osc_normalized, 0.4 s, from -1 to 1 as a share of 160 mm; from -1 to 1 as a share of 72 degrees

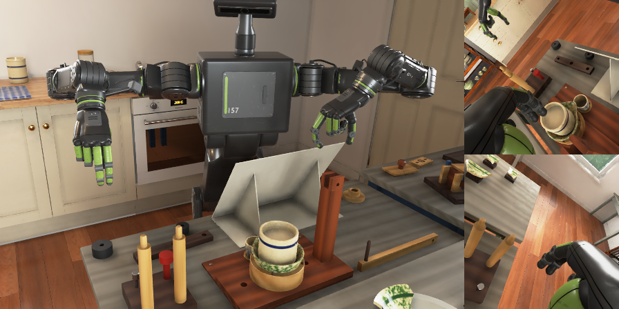R 412 -403 1099, -1 -1 -100, 99 13 -1, 72, tips 15 3 125, 24 90 126, 6 90 125, -10 40 66, -21 39 60. L 384 158 1139, 0 5 -100, 4 100 5, 64, tips 15 -7 125, 24 -86 125, 6 -86 126, -10 -40 66, -22 -39 59. Base. Camera 1284 -286 1483, -91 18 -37, 19 98 3

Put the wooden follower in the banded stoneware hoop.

[0.000, 0.002, 0.001, 0.000, 0.000, 0.000, -0.51, 0.000, 0.000, 0.000, 0.000, 0.000, 0.000, 0.000, 0.000, 0.000, 0.000, 0.000, 0.000, 0.000, 0.000, 0.000, -0.292, 0.500, -0.361, -0.041, -0.003, -0.110, -0.33, 0.000, 0.000, 0.000, 0.000, 0.000, 0.000, 0.000, 0.000, 0.000, 0.000, 0.000, 0.000, 0.000, 0.000, 0.000, 0.000, 0.000, 0.000]
